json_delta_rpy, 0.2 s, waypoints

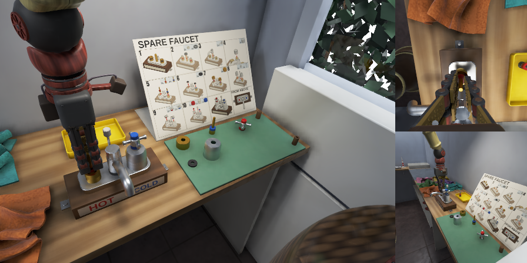R 441 384 971, 1 1 -100, 93 36 1, 12. Camera 57 256 1350, 76 -20 -62, -19 -98 9

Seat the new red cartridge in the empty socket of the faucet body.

{"arm": {"position": {"x": -0.3, "y": 0.1, "z": -18.4}, "rotation": {"roll": -0.1, "pitch": 0.1, "yaw": 0.0}}}
